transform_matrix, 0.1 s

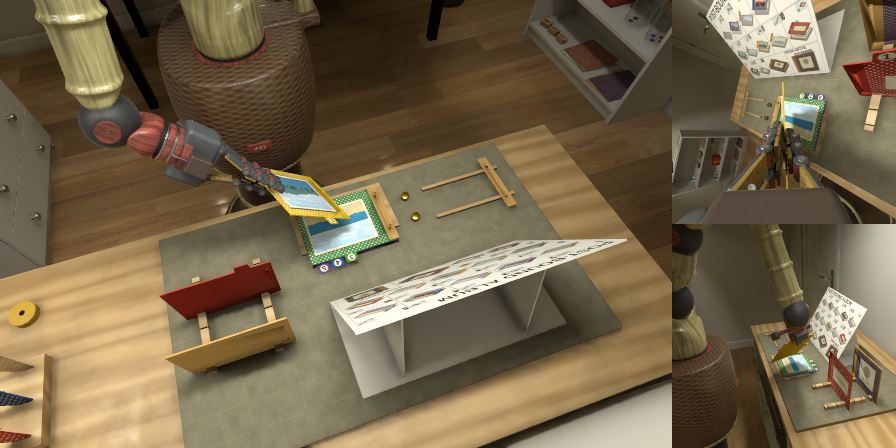R 456 3 205, 17 72 -67, 29 -69 -67, 4. Base. Camera 943 12 831, -51 11 -85, 28 96 -4
matrix: 0.942 0.290 0.167 0.456 0.084 -0.687 0.721 0.003 0.324 -0.666 -0.672 0.205; gripper: 0.004
base: 0.000 0.000 0.000

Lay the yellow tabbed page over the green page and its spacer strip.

matrix: 0.958 0.181 0.221 0.456 -0.060 -0.629 0.775 0.016 0.279 -0.756 -0.592 0.189; gripper: 0.000
